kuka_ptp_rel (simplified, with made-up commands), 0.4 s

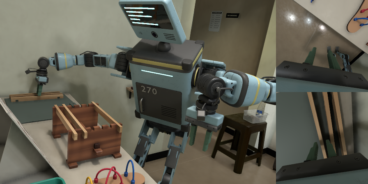R joints 130 114 -109 72 87 -75 -11, 195 -805 54, 12 -7 -99, -49 -87 0, 28. L joints 126 59 -94 107 97 -93 36, 483 314 181, 0 -1 -100, -20 -98 1, 39. Torso joints 421. Base. Camera 1231 426 546, -87 -42 -27, -46 88 10

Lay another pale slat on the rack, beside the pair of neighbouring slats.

R: PTP_REL {A1 0.69, A2 -0.76, A3 -4.80, A4 -1.56, A5 2.11, A6 3.71, A7 -1.22}
R: GRIP(0.0)
